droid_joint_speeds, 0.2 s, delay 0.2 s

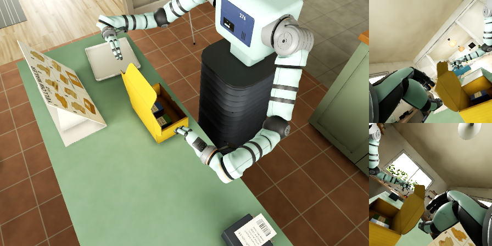R joints 29 38 5 77 147 -96 -35, 510 -254 1020, 11 76 -64, 29 60 75, 30, tips 13 18 104, 18 60 105, 4 61 105. L joints 30 33 10 79 142 -99 -30, 510 237 1022, 10 -76 -64, -30 59 -75, 31, tips 13 -17 104, 18 -61 106, 3 -61 105. Torso joints 286. Base. Camera 763 625 1775, -31 -47 -83, -82 57 -1

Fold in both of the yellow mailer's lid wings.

[-0.18, -0.02, -0.15, 0.19, -0.46, 0.81, 0.72, 0.62, 0.000, 0.000, 0.000, 0.000, 0.000, 0.000, 0.000, 0.000, 0.000, -0.16, -0.05, -0.15, 0.18, -0.53, 0.77, 0.76, 0.62, 0.000, 0.000, 0.000, 0.000, 0.000, 0.000, 0.000, 0.000, 0.000, 0.000, 0.000, 0.000, 0.00]
